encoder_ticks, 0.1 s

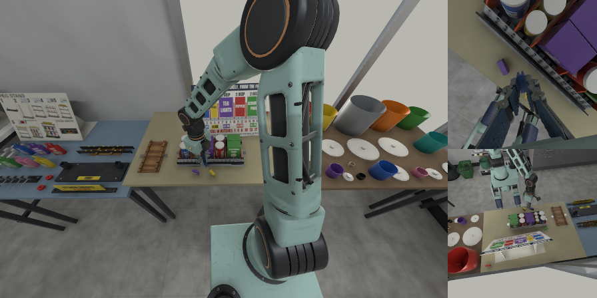R joints -5 29 29 118 -23 39 -5, 396 203 887, 0 -2 -100, 81 -58 1, 12. Torso joints 347. Base. Camera -4 130 1477, 62 -4 -78, -7 -100 0
1988,2376,2378,3392,1783,2493,1996,12,347,0,0,2048

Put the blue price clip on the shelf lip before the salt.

1967,2447,2427,3297,1726,2544,1889,9,347,0,0,2048
